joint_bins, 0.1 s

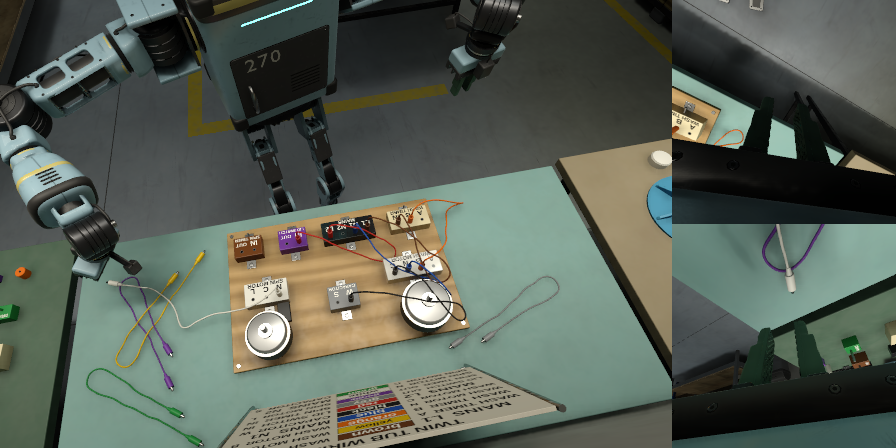R joints 93 82 -96 98 -109 99 -35, 322 -601 97, -30 -37 -88, 79 -62 -1, 23. L joints 135 63 -120 112 110 -91 44, 381 340 234, -15 0 -99, 1 100 -1, 23. Torso joints 502. Base. Camera 910 -242 916, -44 19 -88, 46 88 -5

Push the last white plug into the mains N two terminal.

125 122 127 121 127 126 128 53 128 128 128 128 128 128 128 53 128 128 128 128
